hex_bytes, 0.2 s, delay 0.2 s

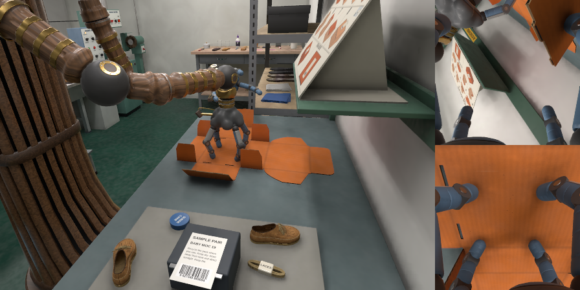R 23 479 933, 1 100 0, 87 -1 49, 112, tips 0 -66 178, 66 0 179, -1 66 179, -66 0 179. L 81 331 1172, 38 20 -91, -7 98 18, 190, tips 0 105 179, 105 0 179, 0 -105 179, -105 0 179. Base. Camera 500, -2 44 90, 100 4 0

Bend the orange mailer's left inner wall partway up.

7FD7FD7FF8008008006F680080080080080080080D7FD8008008008008167FE82C800800800072800800800800800800800800800800800800800800800
